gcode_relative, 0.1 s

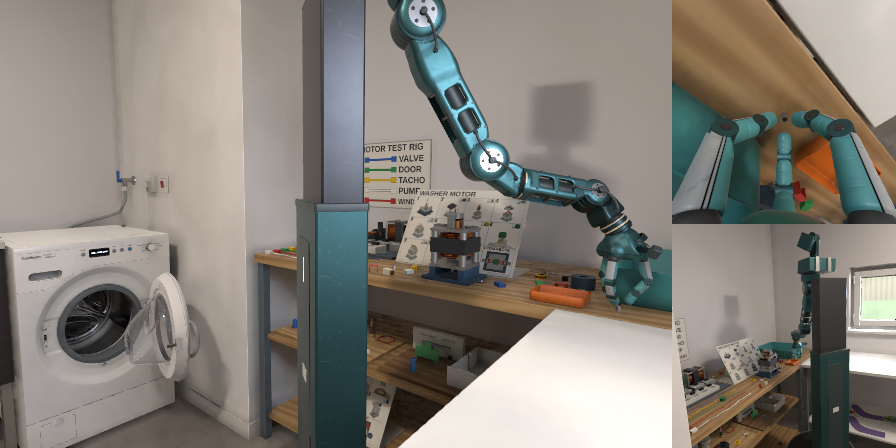R 536 -135 32, 0 0 -100, -76 65 0, 22, tips 0 -19 152, 17 10 153, -16 10 152. Base. Camera -331 -888 296, 25 96 -10, 97 -25 0

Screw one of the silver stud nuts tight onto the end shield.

G91 G1 X0.5 Y-0.7 Z-5.2 A0.0 B0.0 C0.0 S22.1
